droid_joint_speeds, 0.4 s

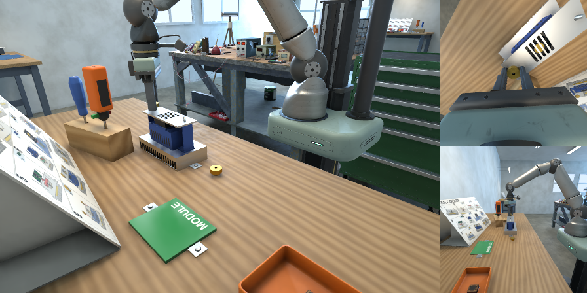R joints 47 29 38 98 -20 61 -143, 529 -161 122, 0 0 -100, 63 78 0, 27. Torso joints 503. Base. Camera 875 474 321, -61 -67 -42, -73 68 -2

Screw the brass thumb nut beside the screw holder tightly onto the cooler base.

[-0.36, -0.10, -0.50, 0.00, 0.29, -0.06, 2.00, 1.00, 0.000, 0.000, 0.000, 0.000]
